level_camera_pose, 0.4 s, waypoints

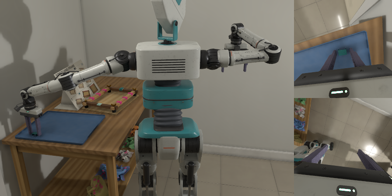R 536 546 1788, 0 100 0, 100 0 -2, 128. L -701 841 1563, -1 100 1, -93 -1 37, 55. Base. Camera 1623, -1 38 93, 100 3 0
R634636697500600500600500498128 L325710641499600501407499537055 B500500500

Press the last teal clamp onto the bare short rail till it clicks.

L325710641499600501407499537002
